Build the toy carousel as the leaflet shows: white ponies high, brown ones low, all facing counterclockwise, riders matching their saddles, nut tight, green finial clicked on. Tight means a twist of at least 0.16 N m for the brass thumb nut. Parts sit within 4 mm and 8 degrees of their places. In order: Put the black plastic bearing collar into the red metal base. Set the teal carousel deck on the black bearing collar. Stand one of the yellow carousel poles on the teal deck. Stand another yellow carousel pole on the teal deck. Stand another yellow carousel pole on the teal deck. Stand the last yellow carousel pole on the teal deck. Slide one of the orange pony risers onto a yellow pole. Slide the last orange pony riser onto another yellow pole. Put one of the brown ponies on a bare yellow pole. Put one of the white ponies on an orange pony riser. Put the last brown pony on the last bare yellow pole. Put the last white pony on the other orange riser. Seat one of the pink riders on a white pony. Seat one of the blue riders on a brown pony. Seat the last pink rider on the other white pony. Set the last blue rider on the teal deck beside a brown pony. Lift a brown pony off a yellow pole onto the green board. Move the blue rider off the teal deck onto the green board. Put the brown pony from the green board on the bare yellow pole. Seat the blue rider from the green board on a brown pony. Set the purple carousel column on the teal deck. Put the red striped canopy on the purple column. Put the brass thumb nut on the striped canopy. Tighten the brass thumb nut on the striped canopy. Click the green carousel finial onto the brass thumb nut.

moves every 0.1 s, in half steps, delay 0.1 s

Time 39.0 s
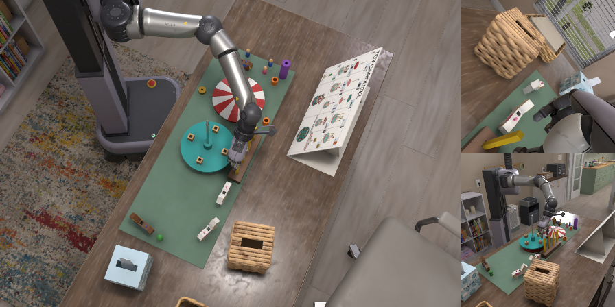C569 R520876386500600500459500409026t512513604i513566606m506537562r492533555e493814472

hold
R498512500t500504500i500495500
R498522500t500505500i500494500
R498530500t500505500
R498532502t500504500i500494500
R498528502t500504500i500494500
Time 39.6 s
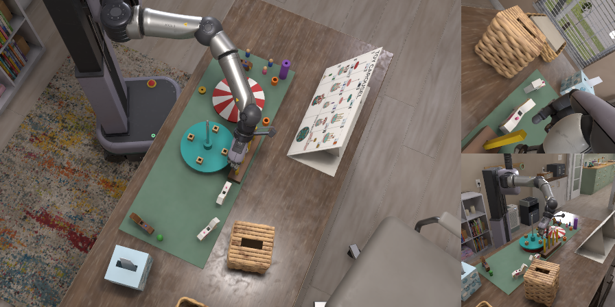C569 R520878385500600500459500409020t512517604i513561606m506537562r492533555e493815471

R500520502t500504500i500494500
R500512502t500504500i500494500
Rt500504500i501494500
Rt500505500i501494500
Rt500505500i501493500
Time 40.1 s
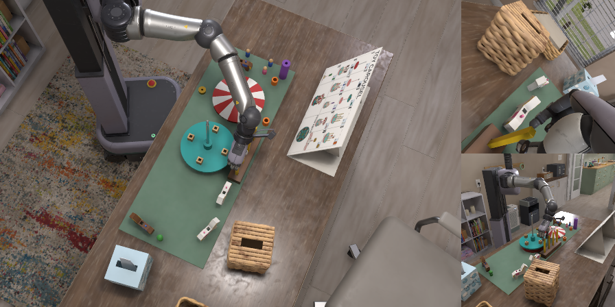C569 R520882386500600500459500409010t513522605i513552606m506537562r492533555e493818471

Rt500505500i501494500
Rt500505500i501493499
Rt500501500i500497499
Rt501505498i501493497
Rt501510497i501490496m500500497r500500498
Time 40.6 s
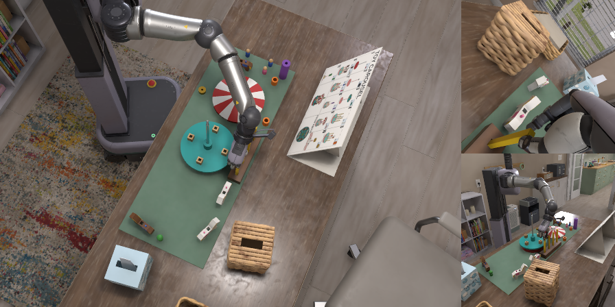C569 R520882386500600500459500409003t513526605i514546606m506537562r492533555e493818471

R498500502498500500500t501513496i502488496
Ri502489496r500500497
Rm500500497
R498496502t502511497r500500498
R498472502t501509498i501491497m500500497r500500498
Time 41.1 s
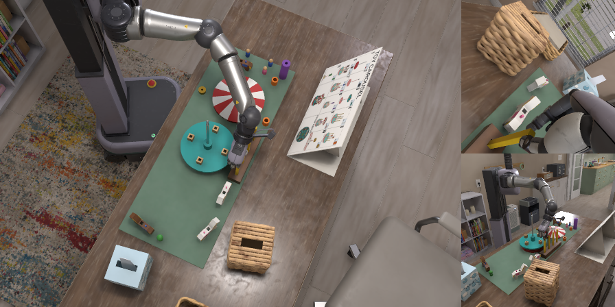C569 R520882386500600500459500409001t512527604i514544606m506537559r492534552e493818471

R498440504t501508497i501492497m500500497r500500498
R487406519t501507498i501493498r500500498e500436536
R473386543i501493498m500500498r500501498e496418564
R454388571i501494498e490414594
R441406591t501506499e482418609
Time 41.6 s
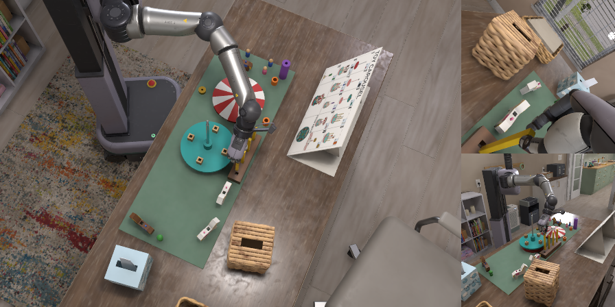C569 R519870388500600499459499409002t512527604i514545606m506537555r492534549e493810475

R443456589m500500501r500501500e482450597
R452502571i501494498e486480573
R469524544
hold
Ri501495498m500500501r500500501
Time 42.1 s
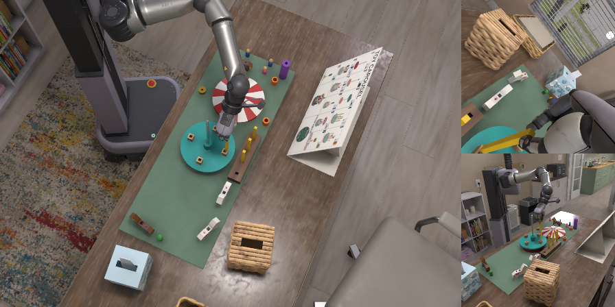C569 R509861402500600499459500409002t512526605i514545606m506537555r492535549e491802493

hold
hold
hold
R498502500500504500500
R498506500500508500500
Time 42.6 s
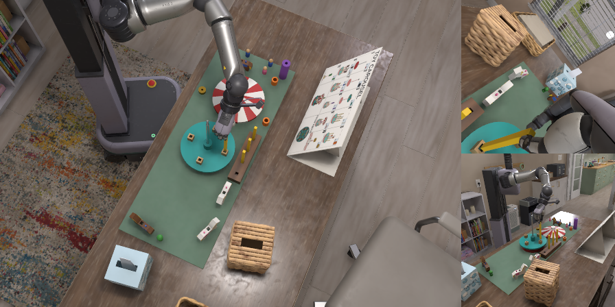C569 R509862403500600499459499409002t513527605i514546606m506537556r492535550e491802494

R498508500500512500500
R498512500502512500500
R498514502
R498514502
R498510502500502500500
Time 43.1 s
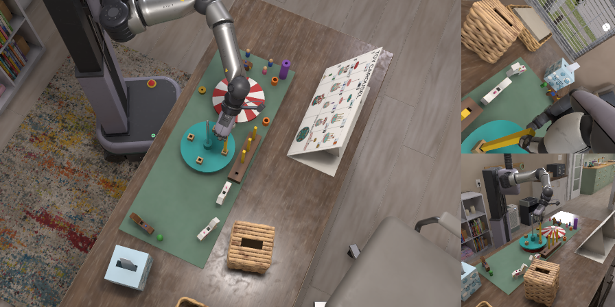C569 R509864403500600500453500412002t513527605i514546606m506537556r492535550e491804492

hold
hold
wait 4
R496500502498500500500
hold
R496500502498502500500
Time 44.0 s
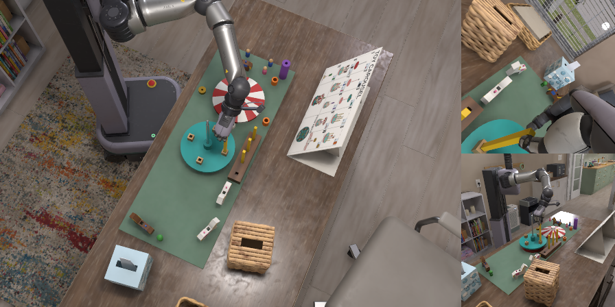C569 R509865403500600500452500412002t513527605i514546606m506537556r492535550e491805492

hold
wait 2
R500500502
R502500502500498500500
hold
hold
